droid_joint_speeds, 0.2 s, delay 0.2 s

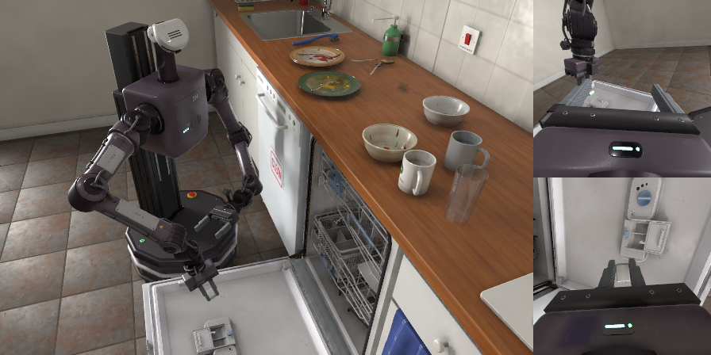R joints 60 76 -101 101 -29 -18 -42, 439 -374 173, 36 6 -93, -51 -83 -24, 24. L joints 15 15 -54 82 -48 15 -10, 307 -192 262, -16 -98 -12, -94 19 -28, 110. Torso joints 396. Camera 1044 -1098 1352, -38 71 -59, 88 47 0

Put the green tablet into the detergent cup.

[-0.23, -0.61, 0.01, -0.81, 0.04, -0.14, 0.25, 1.00, -0.03, 0.16, -0.07, 0.36, 0.08, -0.36, -0.13, 0.00, -0.001]
